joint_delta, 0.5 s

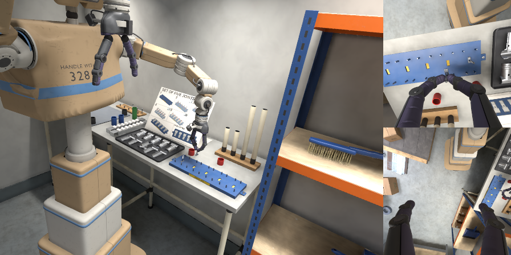R joints 149 12 -121 86 -84 57 61, 364 -188 532, 0 0 -100, 0 100 0, 126, tips 0 -74 146, 0 74 147. L joints 77 32 -96 70 -73 -6 109, 437 302 122, 0 0 -100, -94 34 0, 1, tips 0 8 146, 0 -10 146. Torso joints 689. Base. Camera 773 -689 670, -33 86 -39, 91 40 10

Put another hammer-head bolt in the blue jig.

R500500500500500500501500 L488497498494512494496499t500494497i500509496 B500500500
